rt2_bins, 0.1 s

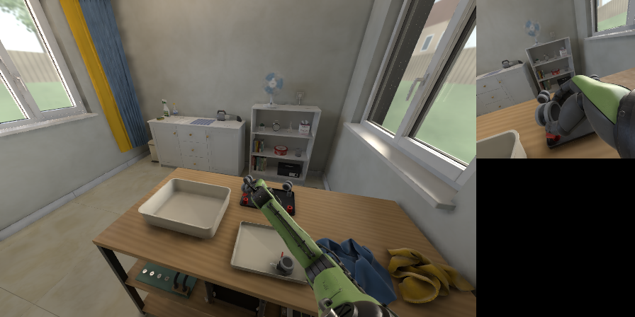R 631 -477 899, 76 8 -65, 20 -97 11, 42, tips 15 18 124, 24 75 125, 6 75 125, -10 43 55. Base. Head -35 28. Camera 125 -53 1419, 73 -51 -47, -57 -82 0

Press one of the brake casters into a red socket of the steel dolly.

0 134 121 123 138 114 128 181 128 128 128 128 128 128 128 128 128 128 128 128 128 128 128 128 128
